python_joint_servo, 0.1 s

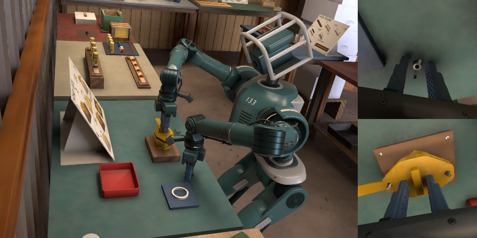R joints 116 8 -102 84 -63 85 -113, 439 28 111, 0 0 -100, -9 100 0, 28. L joints 124 49 -126 125 -76 71 40, 362 197 12, -2 0 -100, -44 -90 0, 28. Torso joints 268. Base. Camera 688 1219 787, -22 -86 -46, -98 18 12
right.servo_j([2.027, 0.136, -1.783, 1.464, -1.107, 1.488, -1.972])
right.gripper.move(0.028)
left.servo_j([2.168, 0.850, -2.197, 2.182, -1.319, 1.244, 0.704])
left.gripper.move(0.028)
torso.move(0.268)
base.move(0.000, 0.000, 0.000)

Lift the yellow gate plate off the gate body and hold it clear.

right.servo_j([2.016, 0.137, -1.789, 1.473, -1.117, 1.474, -1.967])
